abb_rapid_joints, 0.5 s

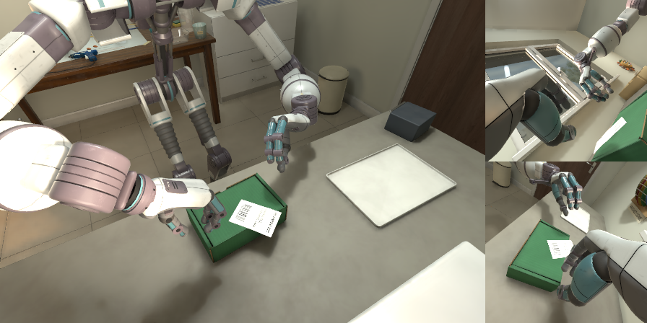R joints 79 60 -54 102 99 -69 -46, 673 -263 934, 1 0 -100, 20 98 0, 30, tips 21 33 153, 30 84 155, 6 83 154. L joints 37 36 -31 116 -60 18 85, 644 -4 950, 62 -67 -42, -4 50 -86, 37, tips 21 -29 153, 30 -87 155, 6 -87 155. Torso joints 455. Base. Camera 1005 -343 1420, -61 39 -69, 58 82 -5
T_ROB_R: MoveAbsJ [79.0,59.8,-54.2,102.3,98.9,-69.5,-45.8], vmax, fine, tool0;
T_ROB_R: g_MoveTo 29.8;
T_ROB_R: Set_thumb [21.4,33.0,152.9];
T_ROB_R: Set_index [29.7,83.6,154.7];
T_ROB_R: Set_middle [5.8,82.8,154.4];
T_ROB_L: MoveAbsJ [36.5,36.1,-30.6,116.4,-59.9,17.5,84.7], vmax, fine, tool0;
T_ROB_L: g_MoveTo 36.9;
T_ROB_L: Set_thumb [21.1,-29.3,153.2];
T_ROB_L: Set_index [29.6,-86.7,154.8];
T_ROB_L: Set_middle [6.0,-86.6,154.7];
Set_torso [455.0];
Set_base [0.0,0.0,0.0];

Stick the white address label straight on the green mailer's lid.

T_ROB_R: MoveAbsJ [79.0,59.8,-54.2,102.3,98.9,-69.5,-45.9], vmax, fine, tool0;
T_ROB_R: g_MoveTo 29.9;
T_ROB_R: Set_thumb [21.6,33.1,153.0];
T_ROB_R: Set_index [29.7,83.5,154.3];
T_ROB_R: Set_middle [5.8,82.5,153.9];
T_ROB_L: MoveAbsJ [47.6,32.1,-30.2,100.0,-51.6,47.5,76.4], vmax, fine, tool0;
T_ROB_L: g_MoveTo 37.0;
T_ROB_L: Set_thumb [21.3,-28.9,153.2];
Set_base [-0.1,0.0,0.0];
